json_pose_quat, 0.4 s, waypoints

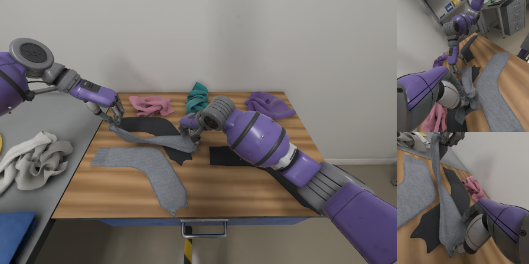R 527 30 833, 0 0 -100, 75 66 0, 50, tips 15 14 125, 21 79 125, 4 79 125, -12 79 122. L 514 269 942, -1 0 -100, -10 99 0, 0, tips 16 -42 124, 19 -58 126, 3 -50 126, -12 -47 122. Base. Head 0 50. Camera 165 0 1303, 64 0 -77, 0 -100 0
{"right": {"position": [0.527, 0.030, 0.833], "rotation": [0.001, -0.409, -0.912, -0.002], "gripper": 0.050, "thumb": [0.015, 0.014, 0.125], "index": [0.021, 0.079, 0.125], "middle": [0.004, 0.079, 0.125], "ring": [-0.012, 0.079, 0.122]}, "left": {"position": [0.514, 0.269, 0.942], "rotation": [0.003, 0.052, -0.999, -0.001], "gripper": 0.000, "thumb": [0.016, -0.042, 0.124], "index": [0.019, -0.058, 0.126], "middle": [0.003, -0.050, 0.126], "ring": [-0.012, -0.047, 0.122]}, "base": [0.000, 0.000, 0.000], "head": [-0.001, 0.871]}

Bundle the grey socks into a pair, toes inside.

{"right": {"position": [0.528, 0.029, 0.816], "rotation": [0.002, -0.441, -0.898, -0.002], "thumb": [0.015, 0.014, 0.124], "index": [0.021, 0.079, 0.126], "ring": [-0.013, 0.080, 0.122]}, "left": {"thumb": [0.021, -0.079, 0.103], "index": [0.020, -0.035, 0.115], "middle": [0.005, -0.039, 0.119]}, "head": [-0.002, 0.868]}
